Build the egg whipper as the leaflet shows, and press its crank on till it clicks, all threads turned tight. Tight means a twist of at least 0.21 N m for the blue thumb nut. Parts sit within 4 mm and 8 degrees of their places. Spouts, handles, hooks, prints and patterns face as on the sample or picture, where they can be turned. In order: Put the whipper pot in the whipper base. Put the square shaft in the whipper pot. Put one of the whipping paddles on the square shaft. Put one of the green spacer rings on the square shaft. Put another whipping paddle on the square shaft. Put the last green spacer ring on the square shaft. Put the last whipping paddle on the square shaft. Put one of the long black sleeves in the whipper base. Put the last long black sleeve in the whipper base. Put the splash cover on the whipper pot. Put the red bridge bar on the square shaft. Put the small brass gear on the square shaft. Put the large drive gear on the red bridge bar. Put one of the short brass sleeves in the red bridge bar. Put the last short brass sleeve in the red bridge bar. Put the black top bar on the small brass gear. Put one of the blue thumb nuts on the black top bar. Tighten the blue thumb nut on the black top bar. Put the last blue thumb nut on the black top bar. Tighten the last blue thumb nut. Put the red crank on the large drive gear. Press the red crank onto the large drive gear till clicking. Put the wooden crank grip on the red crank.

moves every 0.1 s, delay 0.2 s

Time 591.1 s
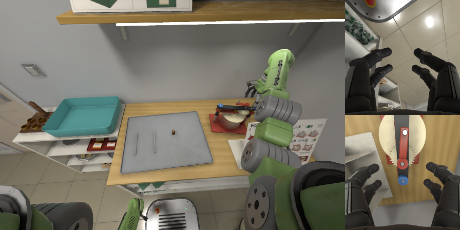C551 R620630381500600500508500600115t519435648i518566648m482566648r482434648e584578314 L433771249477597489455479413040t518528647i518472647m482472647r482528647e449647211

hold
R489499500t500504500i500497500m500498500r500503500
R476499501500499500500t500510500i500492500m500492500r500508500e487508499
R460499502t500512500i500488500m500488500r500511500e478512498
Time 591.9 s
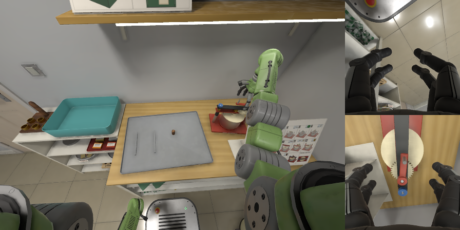C551 R603630383501600501505499600105t519439647i518561647m482561647r482439647e572583312 L433771249477597489455479413040t518528647i518472647m482472647r482528647e449647212

R449501499502485498500t500506500i500488500m500488500r500512500
R455501497503482497500t500507500i500488500m500489500r500511500
R460501496503482497500t500508500i500488500m500489500r500511500
R465502495503482497500t500508500i500488500m500488500r500512500
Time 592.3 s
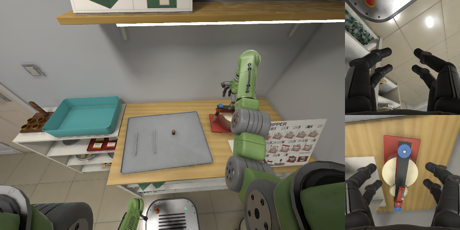C551 R581631384504600504488496599085t519446647i518547647m482547647r482452647e561590308 L433771249477597489455479413040t518528647i518472647m482472647r482528647e450647212

R467502495502481497500t500509500i500488500m500488500r500512500
R468503495502481497500t500509500i500488500m500488500r500512500
R469503495503481497500t500509500i500495500m500495500r500506500
R469503494503482498500t500511500i500495500m500495500r500505500e486519491 Le500500501
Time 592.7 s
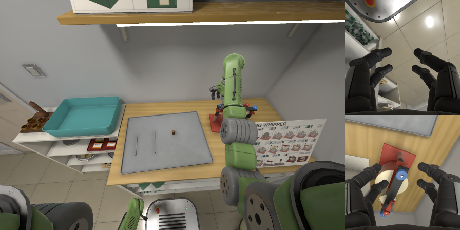C551 R567632382507599510462493592061t519456647i518533647m482534647r482466647e553596303 L433771249477597489455479413040t518528647i518472647m482472647r482528647e450647212

R468503493503482498500t500512500i500497500m500496500r500504500e486517490
R468505492503482497500t500501499m500496499r500504499e486516488
R467506491503481497500t500504499i500491498m500490498r500510498e486517487 Le500502499
R465508489503481497500t500504500i500499500m500499500r500501500
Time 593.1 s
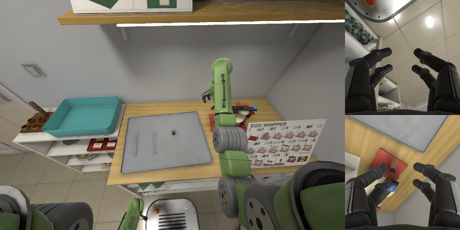C551 R554633380507598517438491578042t519469647i518527647m482528647r482472647e547603298 L434771249477597489455479413040t518528647i518472647m482472647r482528647e450648212

R464510486503482497500t500506499i500496499m500496499r500504499
R466513484503482497500t500501500i500503501m500504501r500497501
R468513484503482497500t500501500
R470514485503482497500m500503501r500497501
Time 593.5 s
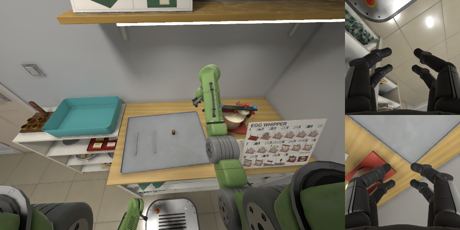C551 R539637376507597523419491559034t519473646i518523646m482523646r482477646e542611291 L434771249477597489455479413040t518528647i518472647m482472647r482528647e450647212

R470515485503481497500i500502500
R471516486503481497500
R472516487503481497500
R473517489503482497500
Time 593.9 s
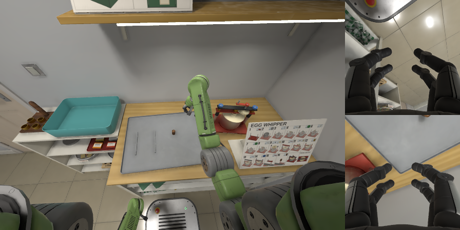C551 R526643370504596529406493534036t519474646i518526647m482526647r482474647e538619284 L434771249477597489455479413040t518528647i518472647m482472647r482528647e450647212

R473518490503482497500
R471521492503482497500
R470524494503482498500
R469528495503485498500
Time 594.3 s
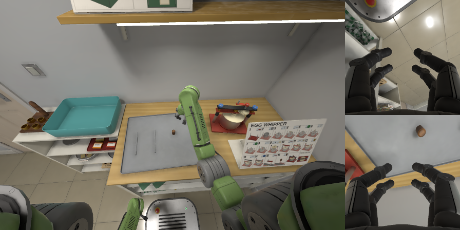C551 R515650366500594534400497509037t519474646i518526647m482526647r482474647e536625278 L434771249477597489455479413040t518528647i518472647m482472647r482528647e450647212

R471530496502489499500
R479526497501494499500
R487518499501497500500
R494508499
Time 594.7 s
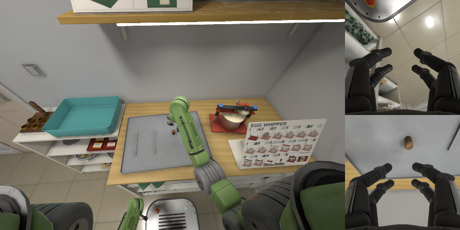C551 R502662365496593536401500489037t519474646i518526647m482526647r482474647e534630275 L434771249477597489455479413040t518528647i518472647m482472647r482528647e450647212

hold
hold
hold
hold
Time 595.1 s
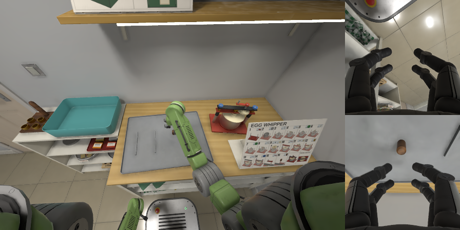C551 R500666364496593537401500488037t519474646i518526647m482526647r482474647e533631275 L434771249477597489455479413040t518528647i518472647m482472647r482528647e450647212

hold
R501500500
R502501500
hold
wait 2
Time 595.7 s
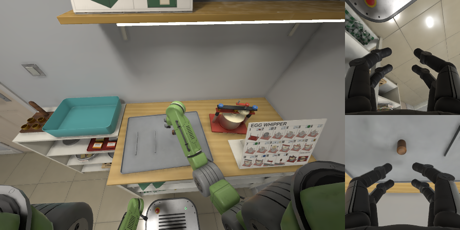C551 R500666365496593537401500488037t519474646i518526647m482526647r482474647e534631275 L434771249477597489455479413040t518528647i518472647m482472647r482528647e450647212

R501504499
R501509500
R501516500
R500521500
R500526500
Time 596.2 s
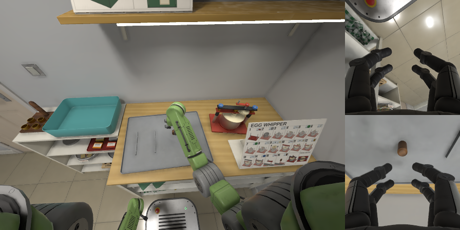C551 R500669365496593537401500488037t519474646i518526647m482526647r482474647e534632274 L434771249477597489455479413040t518528647i518472647m482472647r482528647e450647212

R500526499
R501521499
R501515498
hold
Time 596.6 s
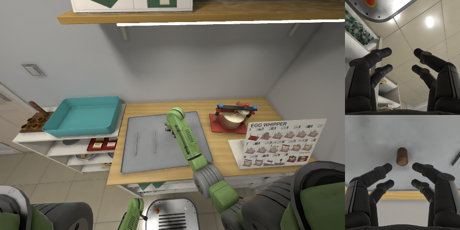C551 R500679365496593537401500488037t519474646i518526647m482526647r482474647e535635273 L434771249477597489455479413040t518528647i518472647m482472647r482528647e450647212

R500502499
hold
Rt500502500i500497500m500497500r500503500
Rt500508500i500492500m500491500r500505500
Rt500511500i500490500m500495500r500505500
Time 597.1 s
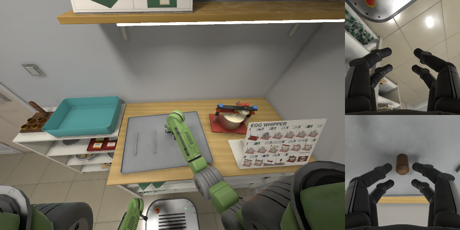C551 R500682365496593537401500488037t519474646i518526647m482526647r482474647e535636273 L434771249477597489455479413040t518528647i518472647m482472647r482528647e450647212

Rt500505500i500495500m500495500r500505500
Rt500504500i500495500m500495500r500505500
Rt500501500i500499500m500498500r500503500
Rt500504499i500494498m500495498r500505498
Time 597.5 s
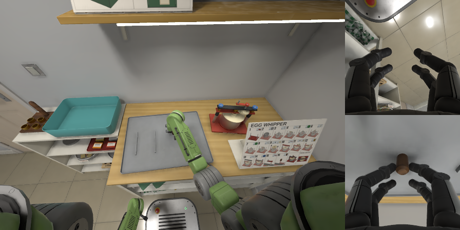C551 R500682365496593537401500488021t519482647i518519647m482520647r482480647e535636273 L434771249477597489455479413040t518528647i518472647m482472647r482528647e450647212

Rt500506498i500491497m500493497r500507497
hold
Rt500507497i500491497m500495498r500505498
R501498499
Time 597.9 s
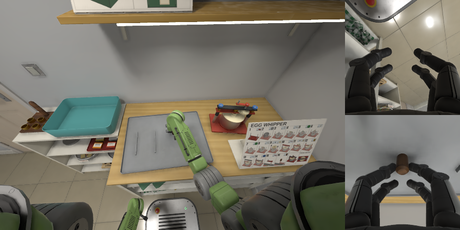C551 R500682365496593537401500488019t519483647i518517647m482513645r482486645e535636273 L434771249477597489455479413040t518528647i518472647m482472647r482528647e450647212

R500493499t500507498r500501500
R500485499t500506498i500491497
R500474499
R501471499
